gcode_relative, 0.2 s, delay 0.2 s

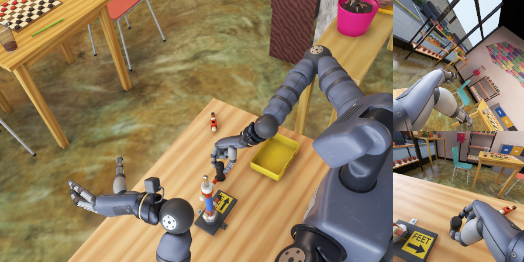R 448 -51 58, 2 50 -86, 100 -5 0, 14, tips 17 26 125, 16 66 125, 6 45 62, -10 43 56, -22 42 51. L 556 298 401, 90 -44 -4, -44 -90 2, 96, tips 15 12 123, 21 -106 124, 4 -106 125, -13 -107 122, -28 -104 102. Camera 53 530 1082, 41 -50 -76, -84 -54 -10

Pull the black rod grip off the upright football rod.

T1 G91 G1 X0.1 Y-0.1 Z3.7 A0.0 B0.0 C0.0 S29.3
T1 M100 (thumb) -0.5 -10.3 0.0
T1 M100 (index) 0.0 11.0 0.0
T1 M100 (middle) 0.0 -1.0 4.6
T1 M100 (ring) 0.1 -1.8 2.6
T1 M100 (little) -0.6 -0.1 1.9
